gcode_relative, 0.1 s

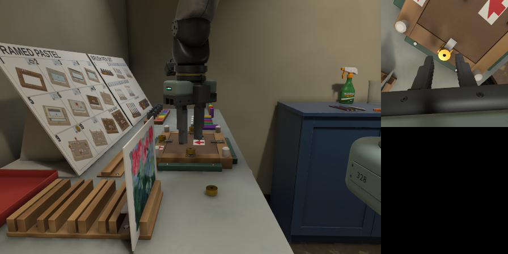R 404 -200 72, 0 0 -100, -76 -65 0, 32. Base. Camera 392 326 219, 2 -97 -23, -100 -2 0

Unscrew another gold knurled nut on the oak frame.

G4 P0
